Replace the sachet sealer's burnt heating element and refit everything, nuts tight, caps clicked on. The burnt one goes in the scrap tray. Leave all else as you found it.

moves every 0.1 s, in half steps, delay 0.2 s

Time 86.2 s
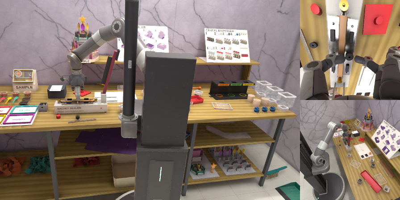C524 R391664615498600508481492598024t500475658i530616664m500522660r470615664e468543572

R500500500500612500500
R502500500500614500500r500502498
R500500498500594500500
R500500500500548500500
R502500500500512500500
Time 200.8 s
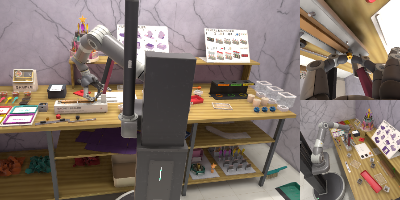C524 R421665615534594497550484585010t500481658i530620661m500515661r470620661e443552544

R500500496500400500500t500509496i500494505m500485492r500492506e530450465
R500500496500400498500i500493505r500492506
R500498496500402498500r500494504
R500500496500402500500i500497502r500494504
R500500496500408500500
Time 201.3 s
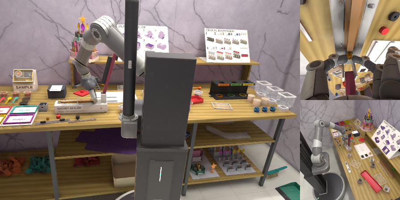C524 R420665615524594525464485592010t500482658i530612668m500515660r470613667e451539536

R500500498500444500500t500509495i500501499r500495503
R498500498500482500500
hold
Rm500485491r500497502
Rt500507496i500504498m500489493r500498501
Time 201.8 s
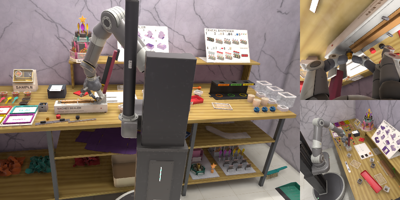C524 R420665614504594535415485551010t500482658i530604673m500515661r470605672e462529538

Rt500502499i500502499m500496498r500499500
R496500500500508500500t500499500i500501500m500501500r500502499
R496500500500546500500t500498500m500502500
R496500502500588500500t500496500m500504500
R496502504500604500500t500497500i500504498m500504500r500504497
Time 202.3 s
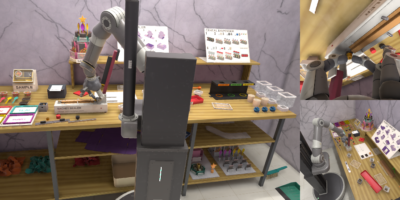C524 R420665614507594534419485557010t500481658i530604673m500515661r470604672e461529537

R499500506500604500500t500499500i500512492r500510493
R501500506500604500500i500513491r500511492
R502500504500604502500i500513490m500500499r500512491
R502500504500602502500i500510492r500510492
R504500504500594500500i500505495r500508494
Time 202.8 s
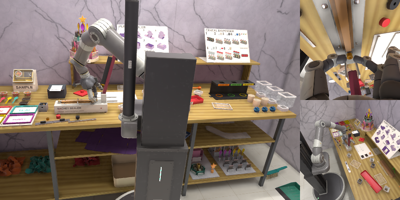C524 R420665615533594510513484598017t500479658i530617664m500519661r470616664e446547539

R502500502498558500500i500504496
Ri500503497r500502498
R500500500500500500500
Rr500503497
Rt500504500m500496500r500503497
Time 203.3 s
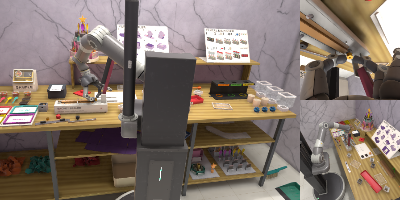C524 R421665615534594495556485582017t500479658i530624657m500519660r470622659e443553545

R502500500500498500500t500505500m500495500
R502500498500496500500t500505500m500495500
R502500500500492500500t500499499m500495500r500503497
R502500500500484500500t500501498m500497498
R500500498500452500500t500504497i500495504m500492495r500500499e503482474
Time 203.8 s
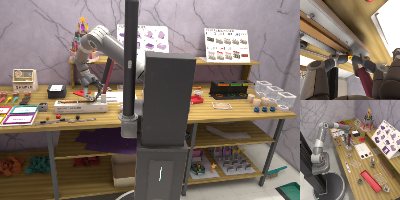C524 R420665615534594496553485583010t500482659i530624657m500515661r470622660e443553545

R498500496500418500500t500509496i500493506m500488493r500496503
R500498496500404500500t500509495i500492506m500487492r500494505
R500498496500400500500t500510495i500492506m500486492r500494504
R500498496500400500500i500492506r500496503
R500498496500400500500i500492505r500496502
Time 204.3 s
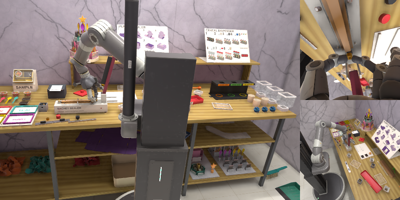C524 R420665615530594517492485599010t500481658i530617663m500515660r470614666e446545538

R500500496500402500500i500492505r500494504
R500500496500408500500i500492505
R500498496500444500500t500509495i500492505r500494503
R498500498i500492504m500485491r500497502
R496500498500500500500i500492504r500497501
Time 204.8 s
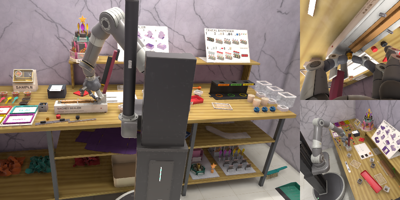C524 R420665614505594534417485554010t500482658i530604671m500515660r470606671e460530537

Ri500494503r500497502
Rt500507496i500497501m500489493r500499501
Rt500502499i500502499m500496498r500501499
R496500500500508500500t500499500i500504498m500501500r500502499
R496500500500546500500t500498500m500502500
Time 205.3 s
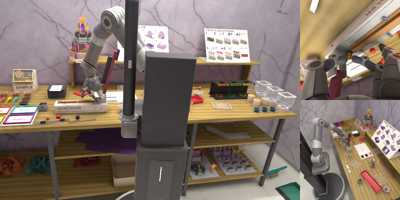C524 R420665614504594535416485551010t500482658i530596676m500515661r470602674e462529538

R496500502500586500500t500496500m500504500
R496500504500602500500t500497500i500505497r500503498
R499500506500606500500t500499500i500514492r500510493
R501500506500606500500i500516490r500511493e448564512
R500502504500604500500i500514490r500512491
